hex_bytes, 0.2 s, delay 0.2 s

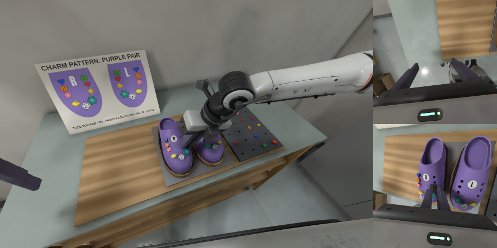R 0 405 259, -38 92 10, 88 33 33, 13. L -390 312 77, 0 100 0, 94 0 34, 110. Base. Head -7 49. Camera 1334, 0 76 65, 100 0 0

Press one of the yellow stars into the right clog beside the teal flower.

7F281A85E800800800F80800800800800800800247800800800800800
